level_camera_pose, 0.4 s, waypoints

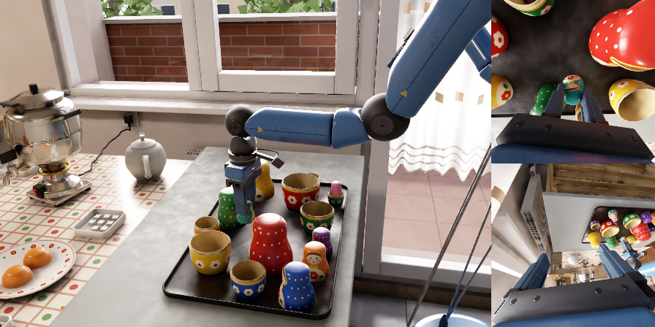R 439 347 1369, -61 79 0, 1 0 -100, 94. L -30 580 999, -1 100 0, -48 0 -88, 33. Base. Camera 676, -2 42 91, 100 5 0
R610587592439579500501500400094 L492645500499600500452500412033 B500500500

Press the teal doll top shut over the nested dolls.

L526633519499600501432500427000
